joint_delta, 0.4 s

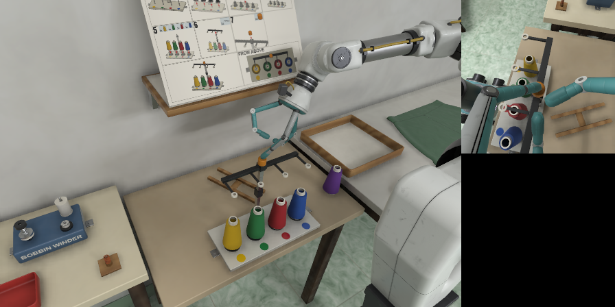R joints 108 48 -103 126 119 -51 85, 446 17 273, -13 60 -79, 93 -20 -30, 9, tips 0 -1 200, 14 8 146, -14 8 146. Torso joints 345. Camera -61 409 787, 68 -38 -63, -48 -88 2

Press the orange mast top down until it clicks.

R488496492497487507499499t500502500i500500499m499500500
